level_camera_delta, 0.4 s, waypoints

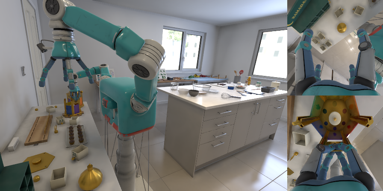R -614 413 1272, 2 100 -1, 98 -2 21, 1, tips 0 -8 122, 8 0 122, 0 7 123, -7 0 123. L -246 93 471, 0 100 0, -55 0 83, 126, tips 0 73 123, 73 0 123, 0 -73 123, -73 0 123. Base. Camera 577, 1 27 96, 100 -4 0

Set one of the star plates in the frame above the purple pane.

R501510499500500501499t500518488i472500477m501471477r527500478 L500500499 B500500500
